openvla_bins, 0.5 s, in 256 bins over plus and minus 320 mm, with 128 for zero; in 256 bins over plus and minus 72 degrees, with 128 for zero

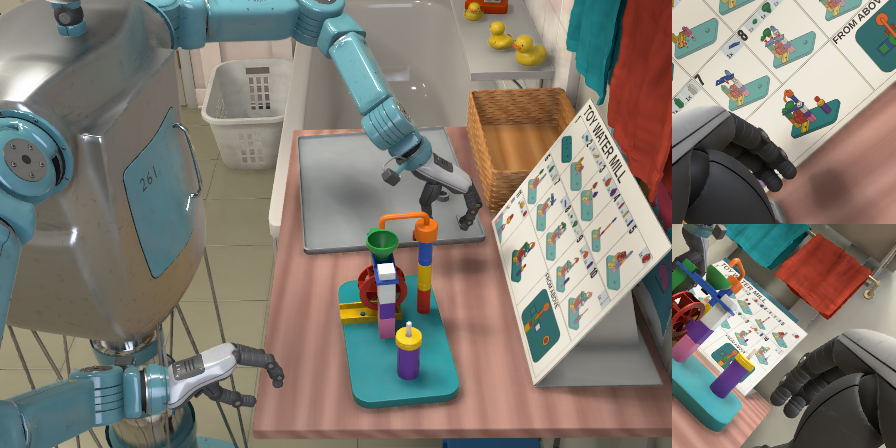R -106 229 1103, 67 47 58, 69 -69 -24, 36, tips 15 21 125, 21 72 125, 5 73 126. L 199 -3 1402, 5 81 59, -100 4 2, 43, tips 15 -18 124, 21 -75 126, 4 -75 125. Base. Camera 930, -4 -81 -59

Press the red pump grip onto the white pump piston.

128 128 128 128 128 128 96 128 128 128 128 128 128 128 128 128 114 124 158 127 107 113 112 128 128 128 128 128 128 128 128 128 128 128 128
